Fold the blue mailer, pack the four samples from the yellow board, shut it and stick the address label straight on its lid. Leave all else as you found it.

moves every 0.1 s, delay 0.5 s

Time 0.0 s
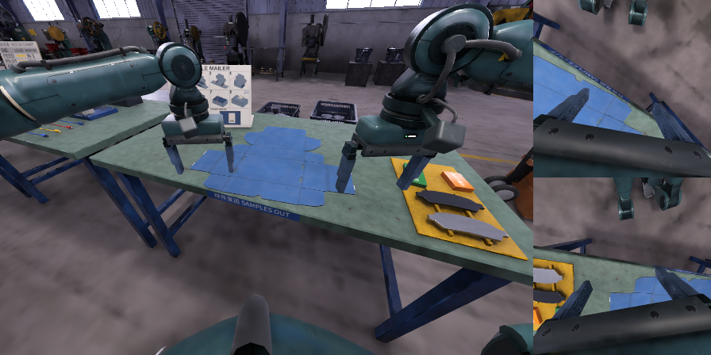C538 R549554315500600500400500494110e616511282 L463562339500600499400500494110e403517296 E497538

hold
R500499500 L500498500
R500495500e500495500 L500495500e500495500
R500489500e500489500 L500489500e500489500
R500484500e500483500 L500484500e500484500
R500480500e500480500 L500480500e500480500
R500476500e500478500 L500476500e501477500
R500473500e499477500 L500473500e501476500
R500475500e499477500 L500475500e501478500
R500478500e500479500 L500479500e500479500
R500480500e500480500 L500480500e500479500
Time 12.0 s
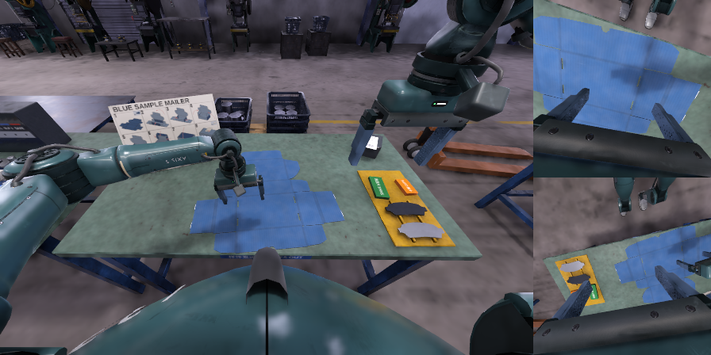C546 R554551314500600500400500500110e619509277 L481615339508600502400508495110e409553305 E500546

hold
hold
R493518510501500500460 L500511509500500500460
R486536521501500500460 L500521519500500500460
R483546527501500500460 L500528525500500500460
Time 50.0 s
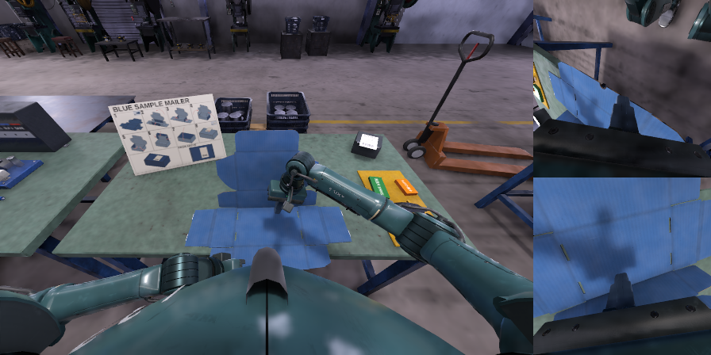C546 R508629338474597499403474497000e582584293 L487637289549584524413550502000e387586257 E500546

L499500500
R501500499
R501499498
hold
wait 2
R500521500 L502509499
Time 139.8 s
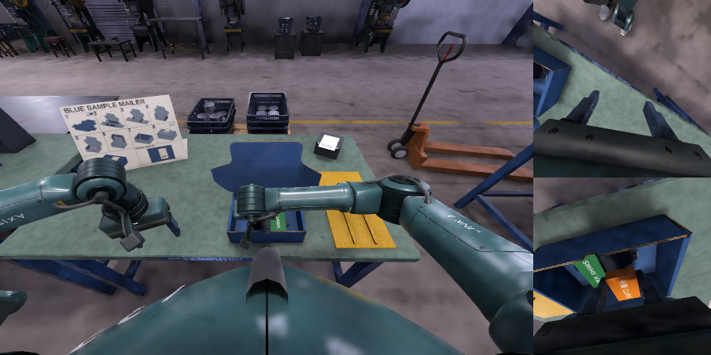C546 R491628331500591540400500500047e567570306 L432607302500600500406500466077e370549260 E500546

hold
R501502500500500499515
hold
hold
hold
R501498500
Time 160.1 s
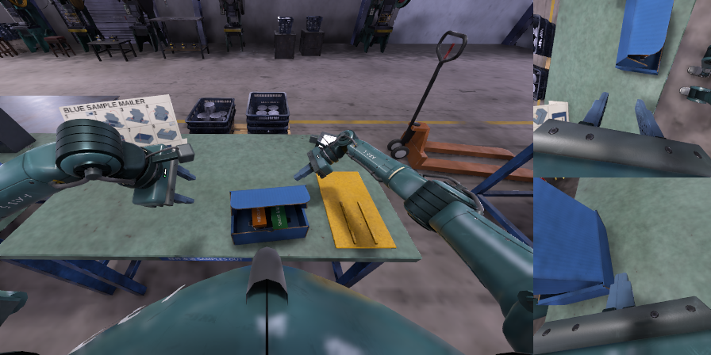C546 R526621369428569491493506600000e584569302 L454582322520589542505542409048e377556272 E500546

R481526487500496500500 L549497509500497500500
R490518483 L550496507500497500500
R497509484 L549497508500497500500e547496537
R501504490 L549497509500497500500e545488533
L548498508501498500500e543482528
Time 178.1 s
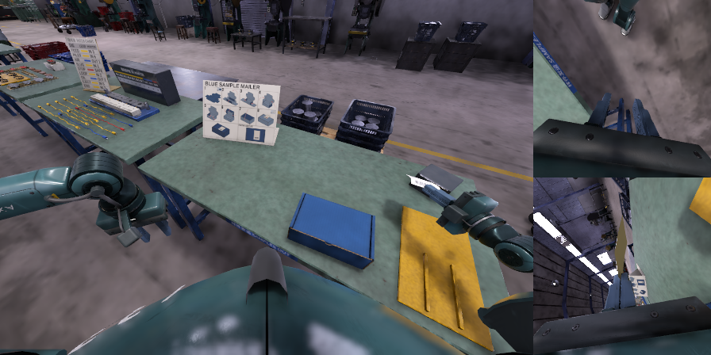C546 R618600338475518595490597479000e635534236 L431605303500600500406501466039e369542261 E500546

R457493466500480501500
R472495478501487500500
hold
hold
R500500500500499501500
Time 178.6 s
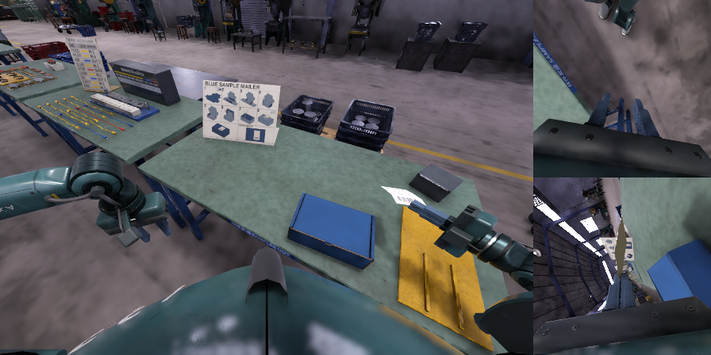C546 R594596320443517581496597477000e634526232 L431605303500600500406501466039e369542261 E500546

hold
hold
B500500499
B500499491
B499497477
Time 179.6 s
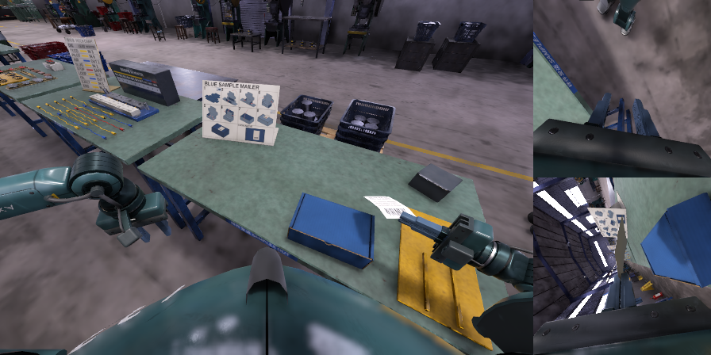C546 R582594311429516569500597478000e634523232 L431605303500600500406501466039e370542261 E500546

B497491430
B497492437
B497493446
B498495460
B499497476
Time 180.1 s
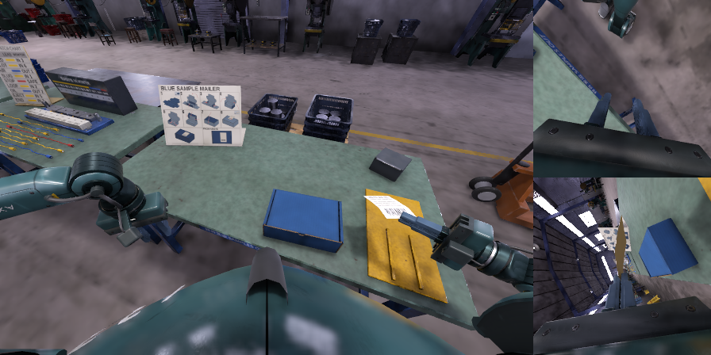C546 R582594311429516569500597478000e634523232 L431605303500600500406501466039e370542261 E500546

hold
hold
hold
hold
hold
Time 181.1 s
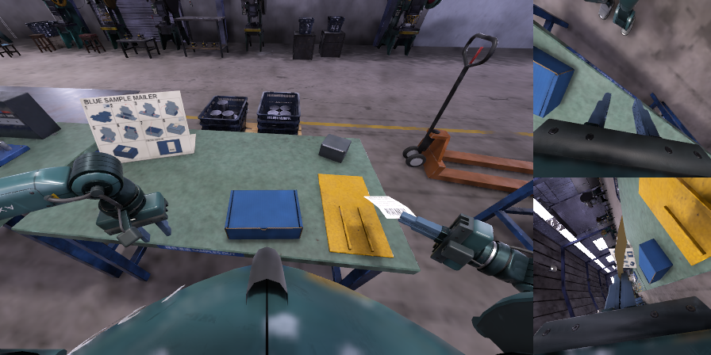C546 R582594311429516569500597478000e634523232 L431605303500600500406501466039e369542261 E500546

R446508517 L530495541503509500500
R446509518 L530495542503509501500
R446510517 L530496542503509501500
R445510515499501499500 L532498540503508500500
R445512513e477546532 L534500538503508500500e535498528
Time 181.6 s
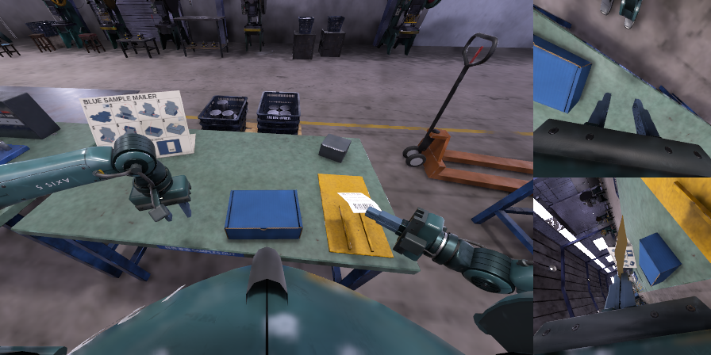C546 R562597317429515569499597478000e635536238 L442604319499600504403500477039e378545279 E500546

R445514511 L538506530503506500500
R446515510500500499500 L542512521502503500500
R446516508 L545518514
R450515507 L542519509
R467510504e475514524 L527514504
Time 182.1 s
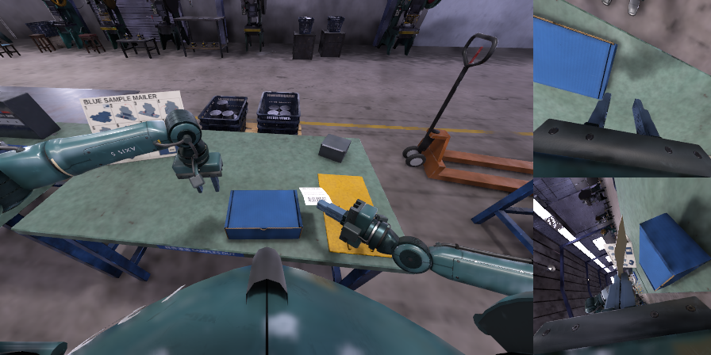C546 R533601326429515568499597478000e630560252 L458602341499600508400500493039e395546297 E500546

L510505501
R500500500
hold
hold
hold
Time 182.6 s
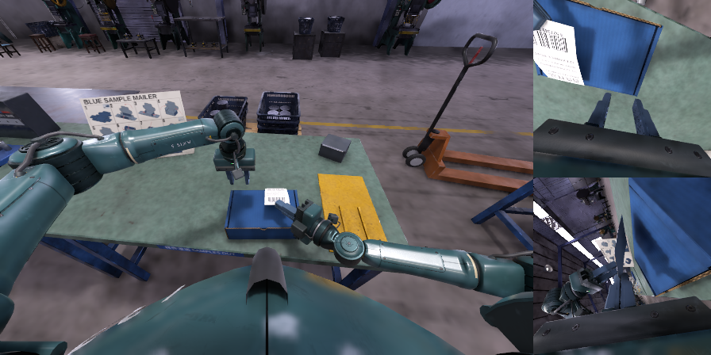C546 R504608331428515568500598478000e613579270 L480608351500600510400500499039e415549308 E500546

R501507497
R501515494 L503501499500501500500
R500519493 L521505496
R500519494 L539510492
R501517494 L546517493
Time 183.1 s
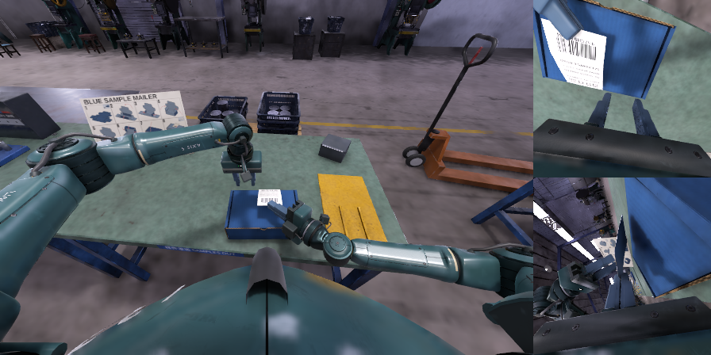C546 R501609331429516568500597478000e610580273 L482610352500599510400500499039e417550309 E500546

R501514494 L539522497
R500509496 L525523500
L512521501
L503518500
L500513500
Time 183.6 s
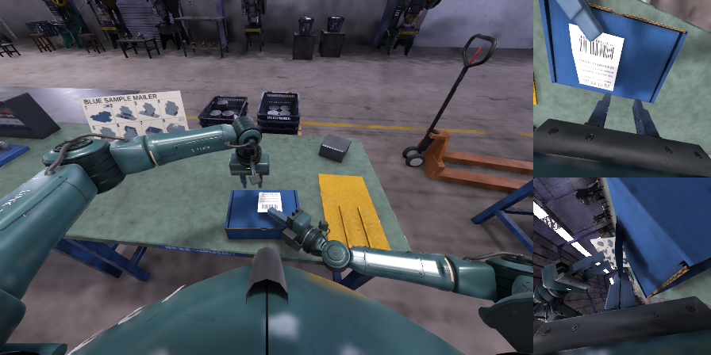C546 R502616329429516568500597478000e609583270 L491612350500599510400500500039e424551311 E500546

L500509500
L500507500
hold
hold
R500500500500500500513
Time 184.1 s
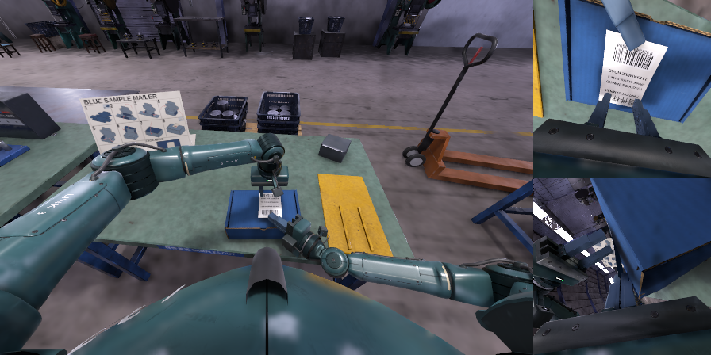C546 R502620327429516568500597478000e609585268 L502622349500599510400500499039e435556312 E500546

hold
hold
hold
R501500499
R508497492
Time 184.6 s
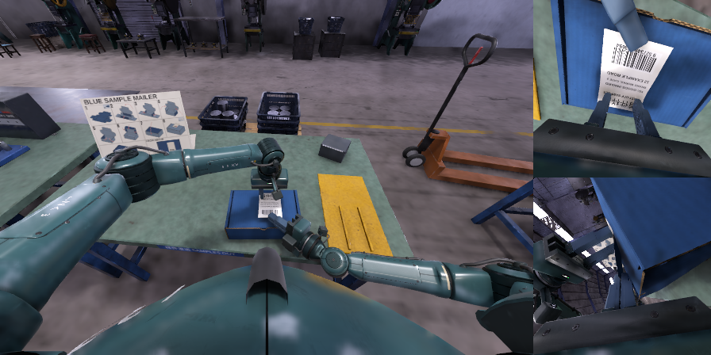C546 R502620327429516568500597478000e609585269 L502625349500599511400500500039e436558312 E500546

R516495484
R524495474497500500500
R524499469494500500500
R510510476489500500500
R493522487484501500500
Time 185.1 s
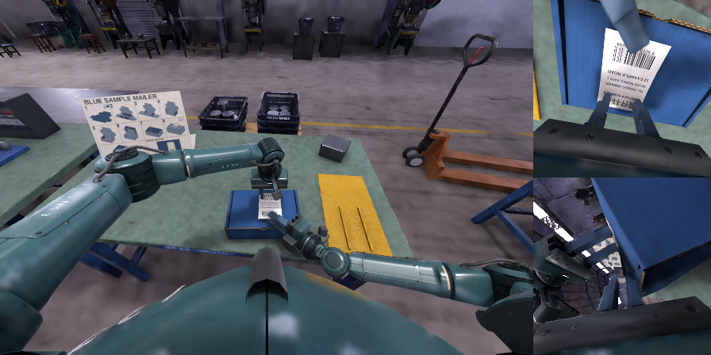C546 R502620327429516568500597478013e609585268 L502625349500599511400500500039e436557312 E500546

R484528500483501500500
R485529507485500500500 L500503499
R492519507491500500500 L500504494
L500506486
R500502503 L500507474
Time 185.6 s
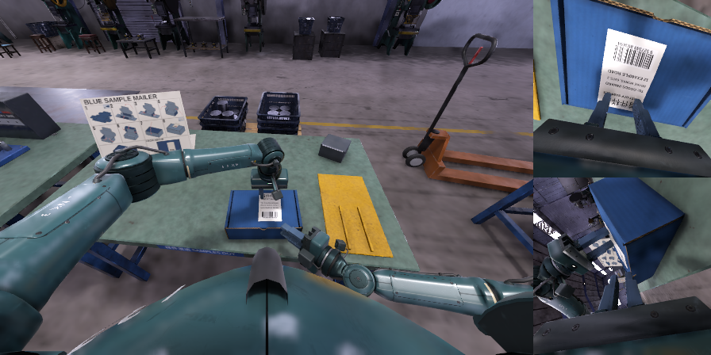C546 R511620315429522567500595469013e617579261 L502625350500599511400500500039e435558312 E500546

L500507466
L500508460
L499507460
L499508462
L499507471
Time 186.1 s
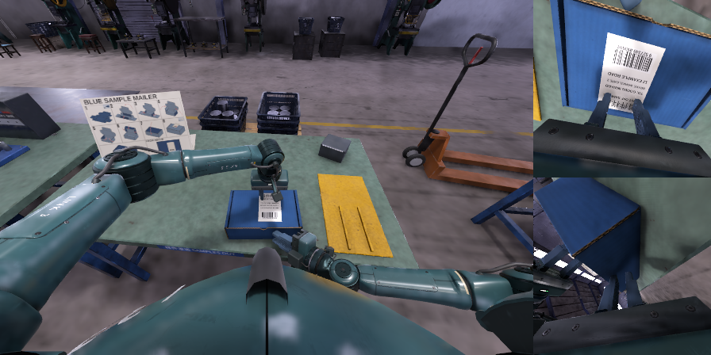C546 R505630315429535561500587450013e612582266 L502625348500599512400500500039e435558311 E500546

L500507482
hold
hold
hold
L499495496
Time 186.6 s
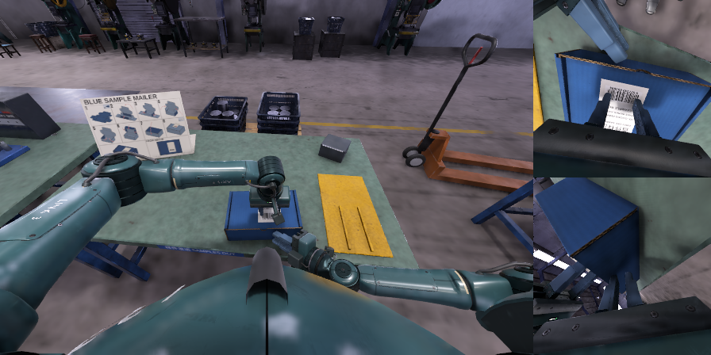C546 R505631315429535561500587450013e613582266 L502625331500599513400500500039e429559310 E500546

R502498502 L498481496498500500538
R513489492 L491464500
R526480481500500500540 L481458498
R535477479500500500540 L467466495
R538477484500500500540 L456479493
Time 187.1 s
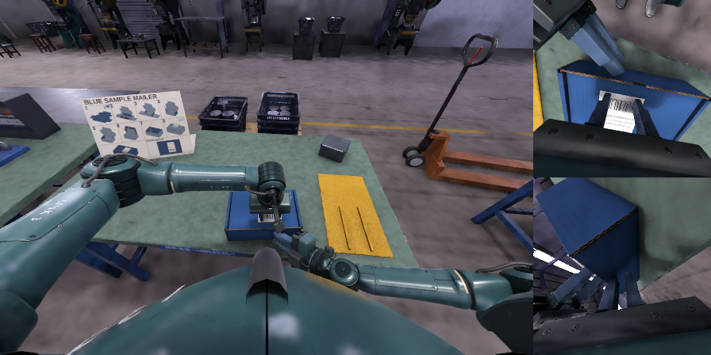C546 R505631315429535561500587450013e612582266 L502625327500599512400500500039e429560310 E500546

R540478490500500500540 L449488493
R542479492500500500540 L448492492
R543479493501500501534 L448493491
R543480492 L449493491
R542480492 L448493491
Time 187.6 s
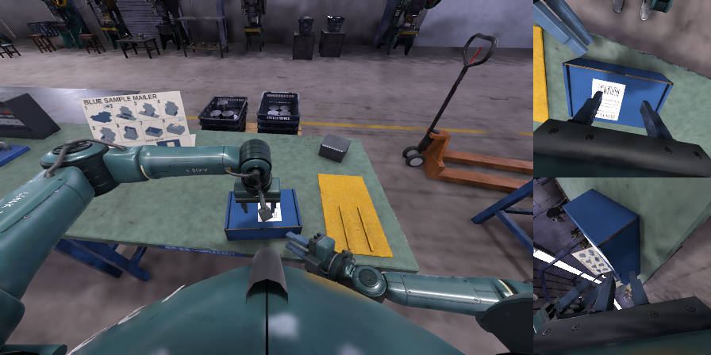C546 R517623309429535561500587450029e621574260 L492609325500599511400500500071e420552310 E500546

R538481493500499500500 L452494492
R524487496 L470496495
R509495499 L489498498
R501500501500500501500
hold
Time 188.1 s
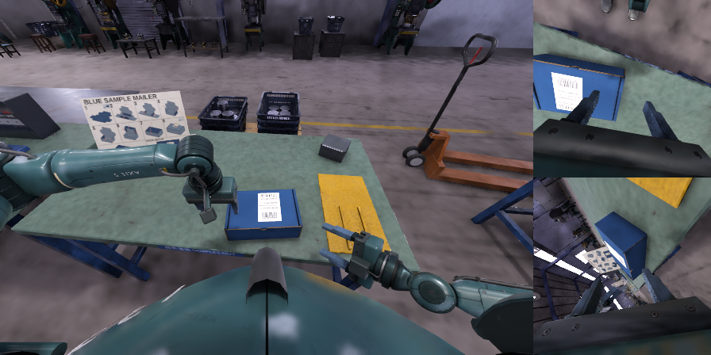C546 R539612305430535562500587450074e633552245 L465604321500599511400500500077e395547297 E500546

L500501500
hold
hold
hold
hold
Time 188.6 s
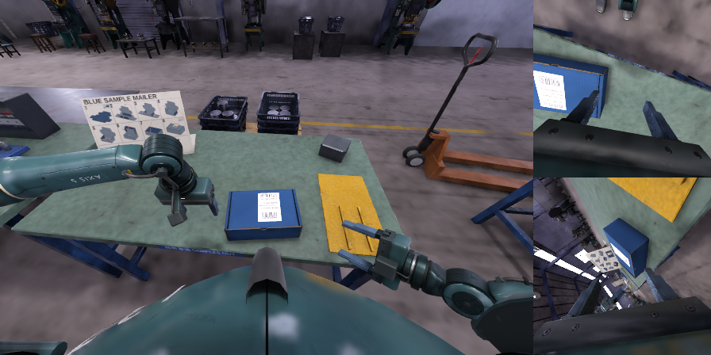C546 R548608303429536561500587450076e635539239 L455603319500599510400500500077e384545287 E500546

hold
hold
hold
hold
hold
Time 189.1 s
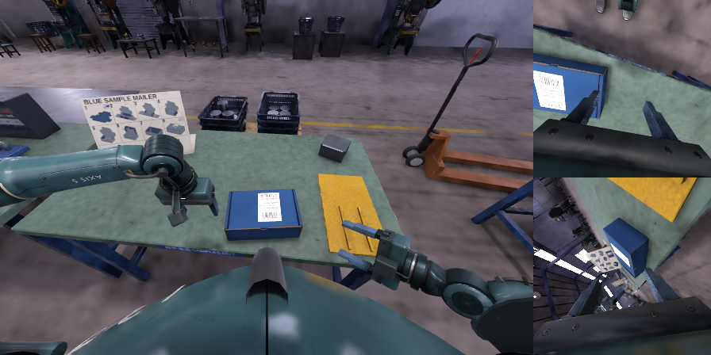C546 R548608303429535561500587450076e635539239 L455603319500599510400500500077e384545287 E500546

hold
hold
hold
hold
hold
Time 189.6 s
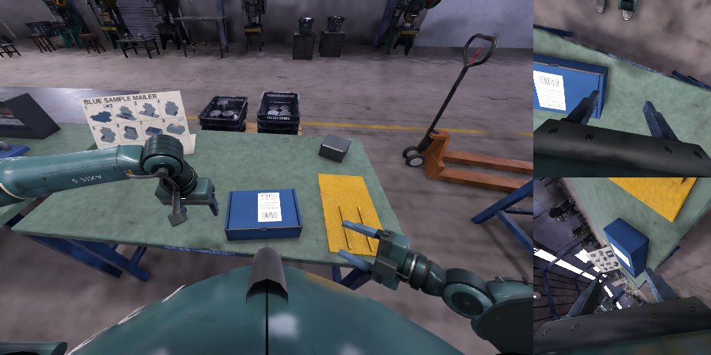C546 R548608303429535561500587450076e635539239 L455603319500599510400500500077e384545287 E500546

done
